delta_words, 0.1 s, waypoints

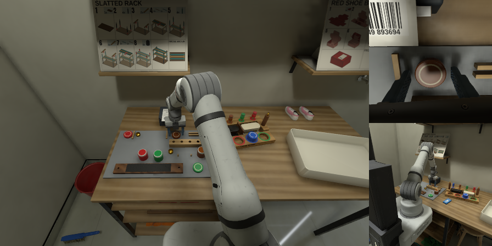R -50 703 639, 1 100 -1, 100 -1 9, 66. Base. Head 0 44. Camera 733, 0 69 72, 100 0 0

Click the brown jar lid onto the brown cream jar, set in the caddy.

R right 1 down 4 cw 1 E497500
